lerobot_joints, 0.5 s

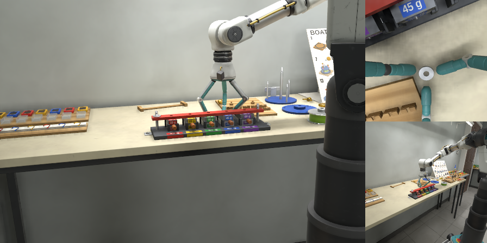R joints 14 80 -45 117 65 -68 56, 383 -459 -14, 0 1 -100, 95 -31 0, 33, tips 0 -23 167, 20 12 168, -20 12 168. Torso joints 419. Base. Camera 25 737 342, 37 -89 -27, -92 -38 -3
{"j1.pos": 14.1, "j2.pos": 79.9, "j3.pos": -44.9, "j4.pos": 117.4, "j5.pos": 65.3, "j6.pos": -67.9, "j7.pos": 55.8, "grip.pos": 19, "thumb_x.pos": 0.0, "thumb_y.pos": -22.8, "thumb_z.pos": 167.1, "index_x.pos": 19.8, "index_y.pos": 11.8, "index_z.pos": 167.5, "middle_x.pos": -20.0, "middle_y.pos": 11.9, "middle_z.pos": 167.8, "t1.pos": 418.8, "forward.pos": 0.0, "left.pos": 0.0, "turn_left.pos": 0.0}

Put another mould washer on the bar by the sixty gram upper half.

{"j1.pos": 13.8, "j2.pos": 79.2, "j3.pos": -45.2, "j4.pos": 116.8, "j5.pos": 64.3, "j6.pos": -67.5, "j7.pos": 55.8, "grip.pos": 18, "thumb_x.pos": 0.0, "thumb_y.pos": -20.9, "thumb_z.pos": 167.6, "index_x.pos": 17.8, "index_y.pos": 10.4, "index_z.pos": 167.5, "middle_x.pos": -18.0, "middle_y.pos": 10.4, "middle_z.pos": 167.8, "t1.pos": 418.8, "forward.pos": 0.0, "left.pos": 0.2, "turn_left.pos": 0.0}
